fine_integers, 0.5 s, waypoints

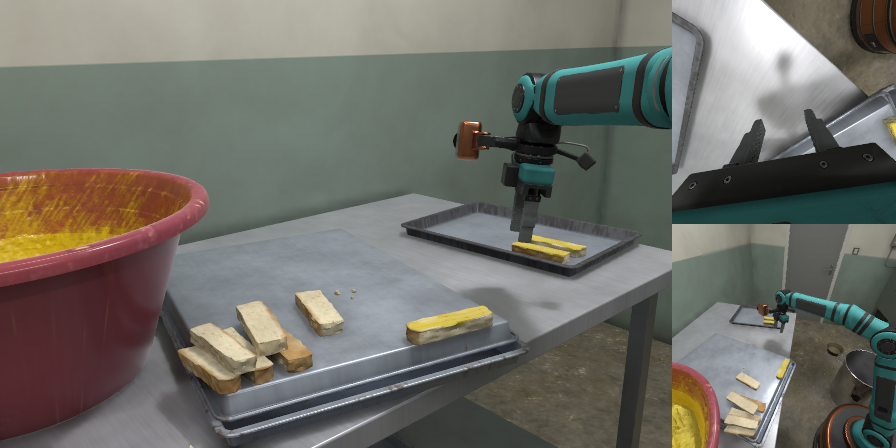R 813 199 135, 0 11 -99, -100 -6 0, 56. Camera -231 387 442, 95 12 -27, 12 -99 -3
81310,19935,13462,-22282,21012,1153,5561

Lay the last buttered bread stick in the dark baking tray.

61902,28332,14189,-27395,15380,157,5560
